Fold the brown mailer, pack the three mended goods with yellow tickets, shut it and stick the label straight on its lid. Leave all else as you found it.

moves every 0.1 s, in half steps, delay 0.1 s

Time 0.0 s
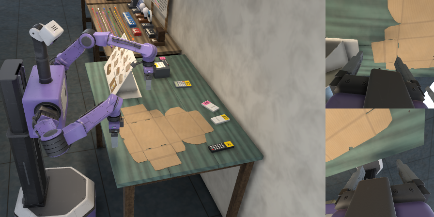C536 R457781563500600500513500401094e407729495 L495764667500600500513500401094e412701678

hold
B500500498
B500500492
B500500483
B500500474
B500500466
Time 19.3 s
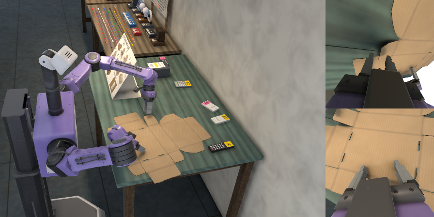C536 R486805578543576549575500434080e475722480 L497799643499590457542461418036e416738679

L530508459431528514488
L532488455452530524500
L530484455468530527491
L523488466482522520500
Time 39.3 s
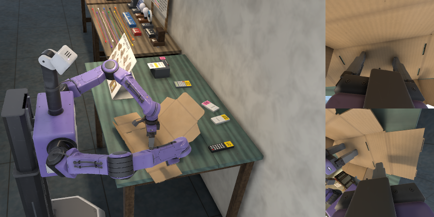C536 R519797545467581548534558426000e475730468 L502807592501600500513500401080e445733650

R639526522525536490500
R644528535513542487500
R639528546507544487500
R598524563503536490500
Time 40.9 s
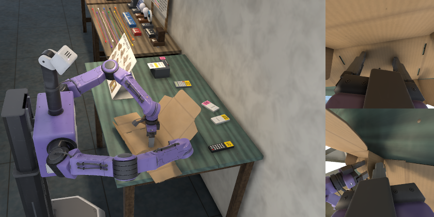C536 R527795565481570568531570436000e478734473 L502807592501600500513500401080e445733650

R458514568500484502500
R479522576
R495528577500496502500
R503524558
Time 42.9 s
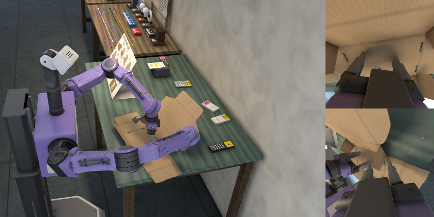C536 R530784562473580554562557446043e479730481 L502801593500600500513500401065e443729651

R482478496481428466521 L428400525493490515460e445450537
R480492498481428466500 L401430537488480523500e435466556
R478496498481428464500 L376454545485474531500e422480571
R476498498481430464500 L362466549483470534500e413492578
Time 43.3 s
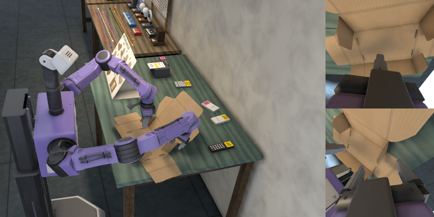C536 R528778561472590534588538472093e479726488 L492783596495600497518498402000e435721656

R476498498481430464500 L356472551481470536500e407502579
R476500496481430466500 L356474549481470538500e399510579
R476500496481430466500 L356476549481470538500e394520576
R476502500481430468500 L358482547481472536500e390532572
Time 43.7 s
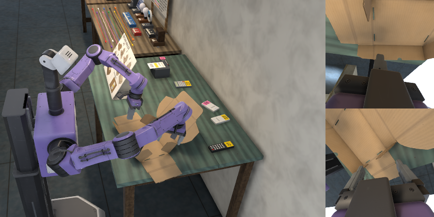C536 R524778561482597515598518506093e477723490 L470778604480597486534493406000e420720669

R473510510483438469500 L365512536485478530500e397546565
R472520521486450475500 L380540525490486521500e415554554
R478520522493468485500 L417544510e445544535
R487514515
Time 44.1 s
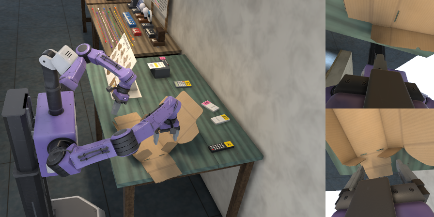C536 R520779562496600501592503539093e476720491 L449778610468591474548492413000e404726680

R496506504500494498500 L484512499
hold
hold
R498500500
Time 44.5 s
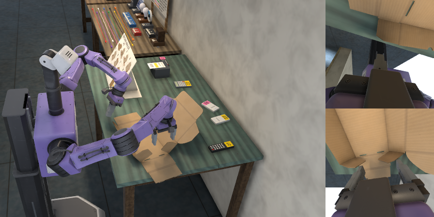C536 R518781563499600500589501546093e476720492 L444782610465590473549492413000e400729682

hold
hold
hold
R498500498 L498498498
hold
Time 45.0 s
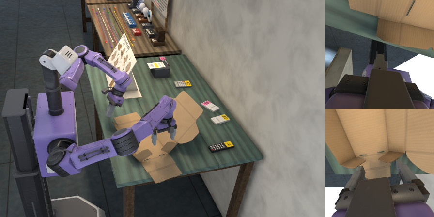C536 R518781563499600500589501546093e476720492 L443782610465590473549492413000e400729682

hold
R498500498
hold
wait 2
R502512502496500504500
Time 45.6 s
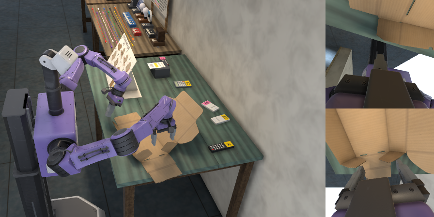C536 R517781563499600500589501546093e476720491 L443782610465590473549492413000e400729682

R504524502493498511500
R504528502491498517500
R502522500490500519500
R490512495493500515500
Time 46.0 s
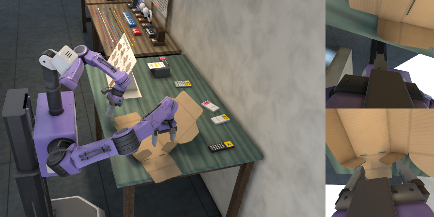C536 R518784563493600496588508546093e477721494 L443782610465590473549492413000e400729682

R479506490495500509500
R470502485497500506500
R466504483497500506500
R466506483495500509500 L500500500
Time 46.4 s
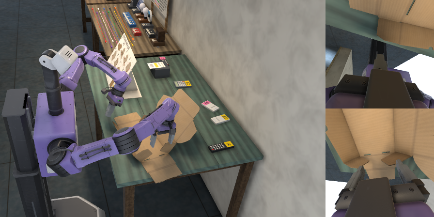C536 R515785562488599493588514546093e477722495 L443782610465590473549492413000e400729682

R468508483495500510500
R468510483493500515500e503506494
R472512484493500515500
R479520488500500500500
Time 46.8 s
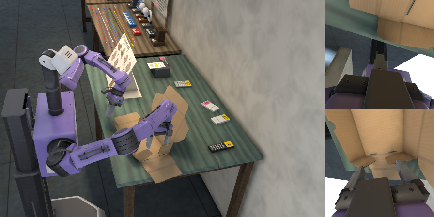C536 R510785559483598491587519545093e476721493 L443782610465590473549492413000e400729682

R487526493509500483500
R496528498512500477500
R504526502510500481497
R510522505507500487500
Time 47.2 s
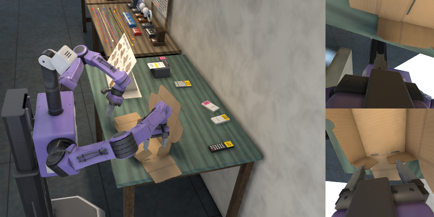C536 R507787558491599495588511545092e476720488 L443782610465590473549492413000e400729682

R510524505507498489494
R510530505507498487500
R508534503507498489493
R504544502503500492500
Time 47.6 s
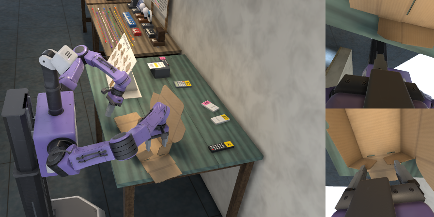C536 R509788559497600499589503546073e475720485 L443782610465590473549492413000e400729682

R500550500502500496485 L502506500
R498550500 L506540499
R498542500500500500482 L510576501
L517592507
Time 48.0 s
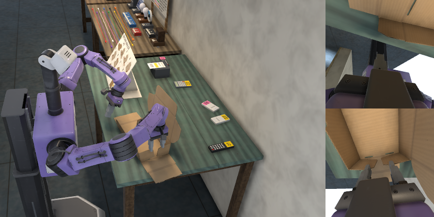C536 R510791560500600500589500546039e476721485 L443784610466590473549492413000e400730682

L521580510
L519550508500498500500
hold
R500526500500500502500 L508508503
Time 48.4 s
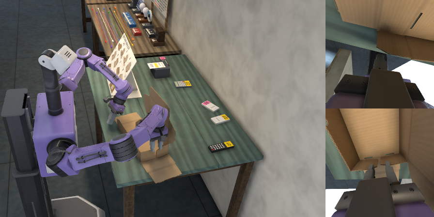C536 R510791560501600500589499546033e476721485 L445796611465590473549493413000e404733682

hold
hold
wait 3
L508502499
hold
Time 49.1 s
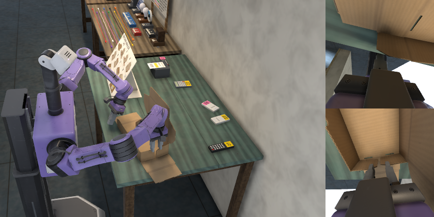C536 R510791560501600500589499546033e476721484 L445797612465590472549493413000e404733682

R500528500
L506500501
hold
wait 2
L525504510500500496500e504508502
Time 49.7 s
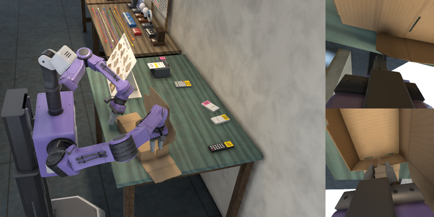C536 R510791560501600500589499546033e476721484 L446796612465590472550493413000e404733682

L548506520499500492500
L569508528499498486500
L577508527498496482500
L578508519498494478500
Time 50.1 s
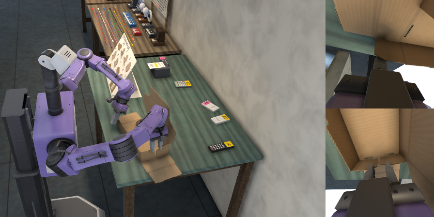C536 R510791560501600500589499546033e476721484 L451797614469591472549490414000e405734682

L579510511498494476500
L582512499498496476500
L581512489498496476500e529506491
L578514479498496476500
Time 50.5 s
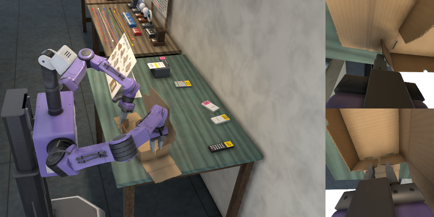C536 R510791560501600500589499546033e476721484 L463798616481593470550483415000e407734681

L574516471498496474500
L565516460498496474500
L552514449498498476500
L531510439
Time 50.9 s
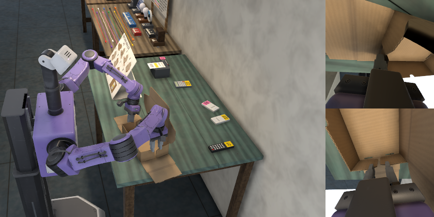C536 R510791560501600500589499546033e476721484 L474800612494595469549476416000e413735680

L510508431497498490500
L490504429e526490482
L480502432e523490484
L482500451500500498500e515494489
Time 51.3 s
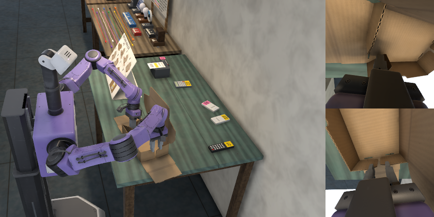C536 R510791560501600500589499546033e476721484 L477801602501595468548472417000e418733676

hold
hold
L502502498
hold
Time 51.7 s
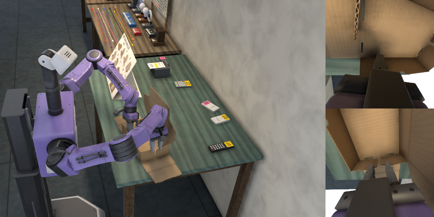C536 R510791560501600500589499546033e476721484 L474801596502595469547471417000e420732675

hold
L517504531
L526504564
L522500592501500508500
L501496598501502516500
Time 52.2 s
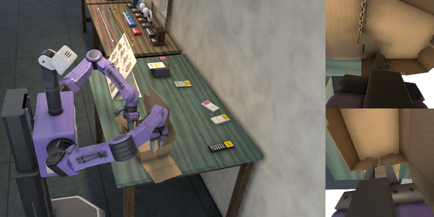C536 R510791560501600501589499546033e476721485 L476801599502595468547471417000e419733676

L472490589502504524500e458514524
L449488583506504526500
L444492591513504515500
L451498607520502502500
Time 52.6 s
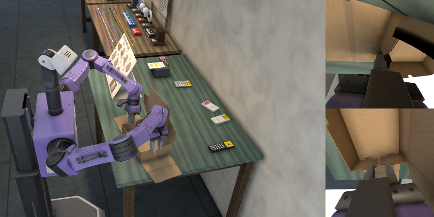C536 R510791560501600501589499546033e476721484 L473800613493595469549476416000e411735680

L463506622525502492500
L470508631527502488500
L474510637529502485500e406550525
L476512633529502485500e407560520
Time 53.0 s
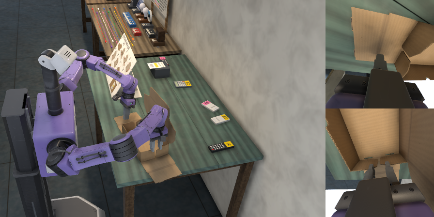C536 R510791560501600501589499546033e476721484 L466800631494598480548485413000e398738685

L482526610525502488500
L487542581519502492500
L494548549
L498544524
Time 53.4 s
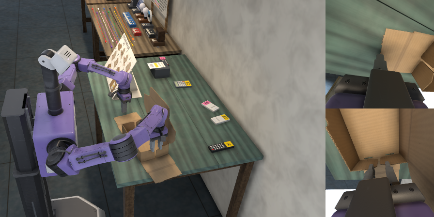C536 R510791560501600500589499546033e476721484 L462803650502600493546493412000e385747688

L501530510
L504516502
hold
L504504500500500500500
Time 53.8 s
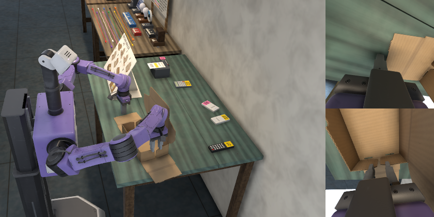C536 R510791560501600501589499546033e476721484 L461808653502600495546495411000e384749688

hold
hold
L508504495
L511504489
L514504483
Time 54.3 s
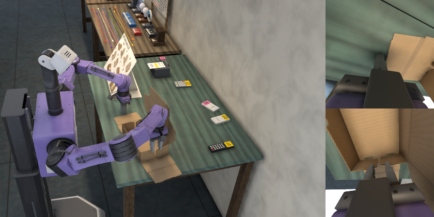C536 R510791560501600500589499546033e476721484 L461808653502600496546495411000e384749688

L514502481
L513502485
L509498489
L507484493
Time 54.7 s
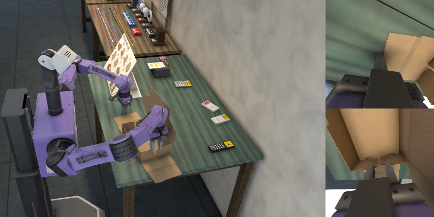C536 R510791560501600500589499546033e476721484 L463808650502600496546495411000e386747688

L509466489
L513454485
L514448479
L518452472
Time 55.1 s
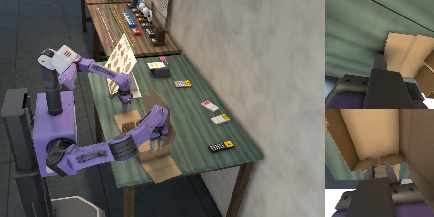C536 R510791560501600500589499546033e476721484 L463803649502600496546496411000e387746688

L521454466
L525460462
L524464460
L518464474
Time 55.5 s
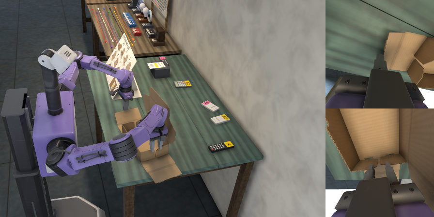C536 R509791560501600500589499546033e476721485 L465795645502600496546496411000e390741687

L506470497500500496500
L491502533507500485500
L483542558513500471500
L487582559519500462500
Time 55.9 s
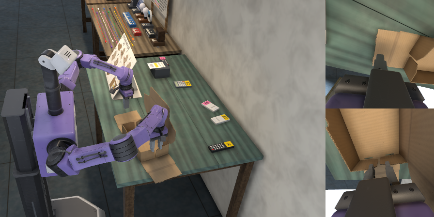C536 R510791560501600501589499546033e476721484 L466792645506600497546495411000e391739686

L500598544520500458500
L511576513519500466500
L519540488514500477500
L520496474
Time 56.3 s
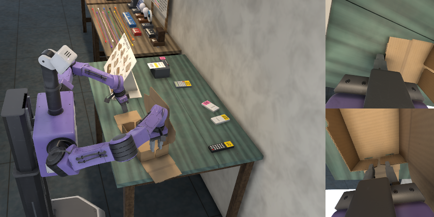C536 R510791560501600501589499546033e476721484 L465805652526596508545495411000e378753688

L518468472503500494500
L515452470
L517450464
L518452458
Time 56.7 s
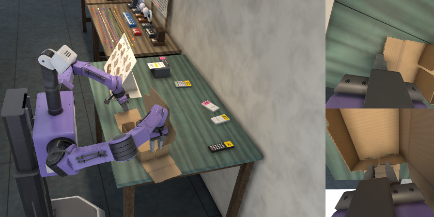C536 R510791560501600500589499546033e476721484 L467800649530595511545496411000e380751688

L520456454
L522464450
L526472449496504500500e545460492
L534486451490506495500e534478495
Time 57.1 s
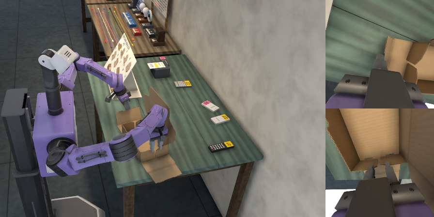C536 R510791560501600501589499546033e476721484 L469793642530595511545495411000e386744687

L538504456479510490500
L532542473469512485500
L519570490464512483500
L512546495481508486500
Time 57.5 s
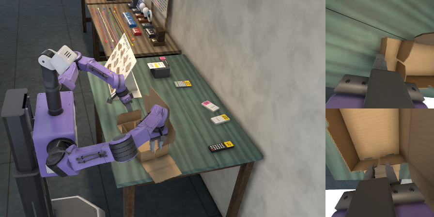C536 R510791560501600501589499546033e476721485 L474794636536593499540483410000e389742687

L513496485501502492500
L519452468518496496500
L524436456526492498500
L526438453530490495500
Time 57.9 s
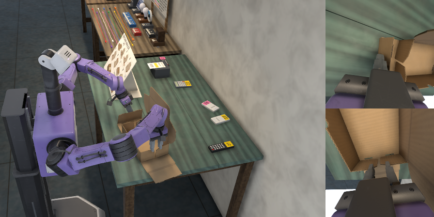C536 R510791560501600501589499546034e476721484 L475795634540592497538481410000e387745687

L524446456530488495523
L524458458530488495500e585418458
Re508516501 L524468456528488495540
L526484453522492494524
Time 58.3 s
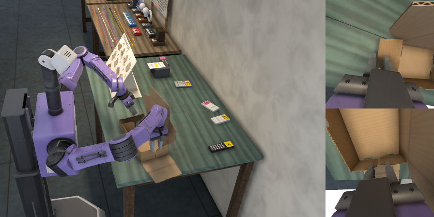C536 R510791560501600501589498546033e476721484 L479786627542590514543494410037e400732683

L526502451514496495528
L524530456508498495500
L523560462
L519584470
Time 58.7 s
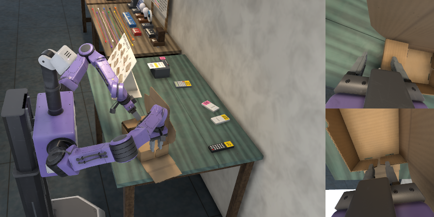C536 R510791560501600501589499546033e476722484 L482786620545586523546500411070e411723676

L516592476e553524485
L511572487
hold
hold
